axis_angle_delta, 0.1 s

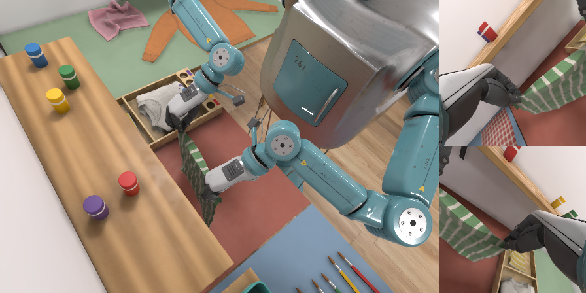R 485 -111 253, 11 -1 -99, 98 -18 11, 0, tips 15 40 125, 22 49 125, 6 50 126. L 523 92 253, 11 -2 -99, -98 18 -11, 0, tips 14 -40 125, 22 -51 126, 5 -51 126. Base. Camera 715 248 866, -39 -35 -85, -79 61 11

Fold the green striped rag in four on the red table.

right position: 0.9 0.2 1.5; rotation: -0.13 -0.57 0.81 1.9; thumb: 0.4 3.1 -1.5; index: -0.4 -2.0 -1.0; middle: -0.1 -1.0 -0.6
left position: 0.3 0.3 1.5; rotation: -0.03 -0.52 0.85 1.7; thumb: 0.5 -3.1 -1.5; index: -0.3 1.9 -1.0; middle: 0.0 1.0 -0.6
